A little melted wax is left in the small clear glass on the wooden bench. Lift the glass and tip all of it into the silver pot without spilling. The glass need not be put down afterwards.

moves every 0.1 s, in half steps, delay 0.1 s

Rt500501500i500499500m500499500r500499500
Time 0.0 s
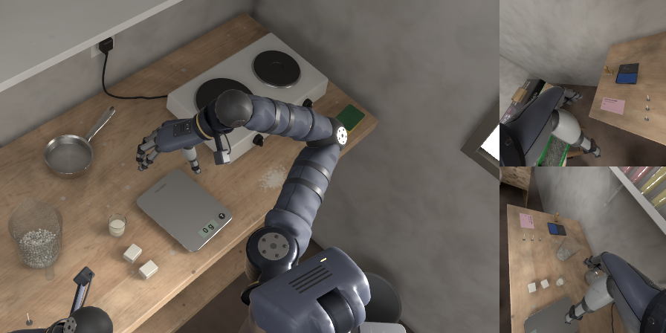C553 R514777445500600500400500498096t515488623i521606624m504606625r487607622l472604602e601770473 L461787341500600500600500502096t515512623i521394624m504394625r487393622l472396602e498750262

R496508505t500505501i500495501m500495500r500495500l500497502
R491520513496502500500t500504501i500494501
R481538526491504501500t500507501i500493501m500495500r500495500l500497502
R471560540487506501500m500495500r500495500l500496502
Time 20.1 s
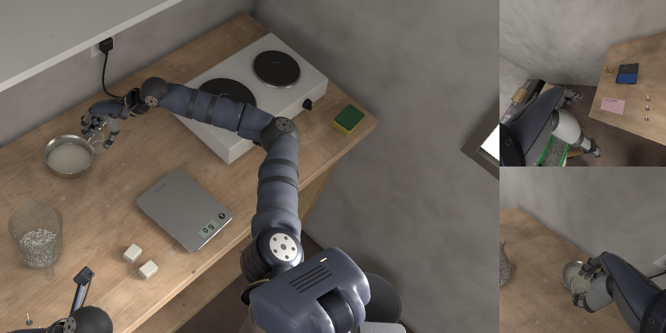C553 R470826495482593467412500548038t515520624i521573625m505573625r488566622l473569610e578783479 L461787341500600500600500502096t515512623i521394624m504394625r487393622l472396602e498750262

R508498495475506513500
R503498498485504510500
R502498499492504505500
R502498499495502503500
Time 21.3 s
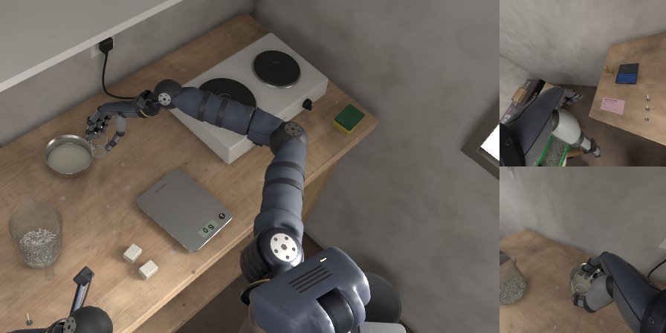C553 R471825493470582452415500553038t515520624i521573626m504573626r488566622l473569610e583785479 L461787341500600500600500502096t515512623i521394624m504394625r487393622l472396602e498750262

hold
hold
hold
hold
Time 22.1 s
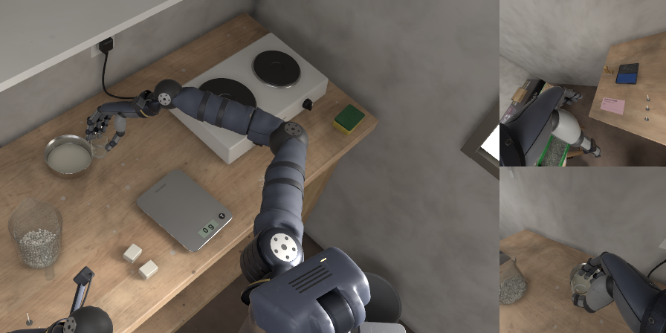C553 R471825493470582452415500553038t515520624i521573626m504573626r488566622l473569610e583785479 L461787341500600500600500502096t515512623i521394624m504394625r487393622l472396602e498750262

hold
hold
hold
hold
hold
hold
hold
hold
hold
hold
hold
Rt502514497i499491498
hold
hold
hold
hold
hold
hold
hold
hold
hold
hold
hold
hold
hold
hold
hold
hold
hold
hold
Rt500514497
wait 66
Ri500492498m500494497
hold
hold
hold
hold
hold
hold
hold
hold
hold
hold
hold
hold
hold
hold
hold
hold
hold
hold
hold
hold
hold
hold
hold
hold
hold
hold
hold
hold
hold
hold
hold
hold
hold
hold
hold
hold
hold
hold
hold
done
